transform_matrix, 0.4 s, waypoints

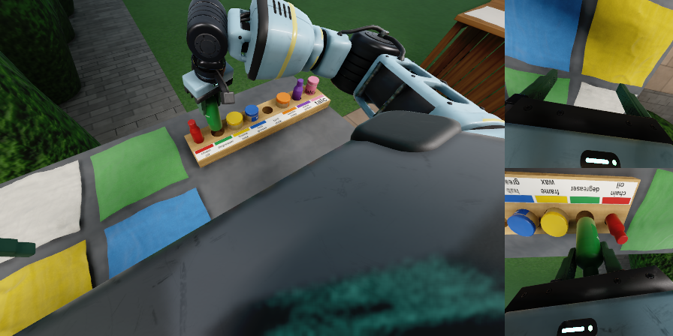R 576 -135 947, 30 8 -95, -25 97 0, 43. L 379 331 984, 0 0 -100, 1 100 0, 110. Base. Head -31 61. Camera 173 -34 1284, 42 -25 -87, -52 -85 0
right matrix: -0.922 -0.249 0.296 0.576 -0.236 0.969 0.079 -0.135 -0.306 0.003 -0.952 0.947; gripper: 0.043
left matrix: -1.000 0.005 0.004 0.379 0.005 1.000 0.001 0.331 -0.004 0.001 -1.000 0.984; gripper: 0.110
base: 0.000 0.000 0.000
head: -0.546 1.061

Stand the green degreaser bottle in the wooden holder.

right matrix: -0.922 -0.249 0.296 0.575 -0.236 0.969 0.079 -0.135 -0.306 0.003 -0.952 0.934; gripper: 0.037
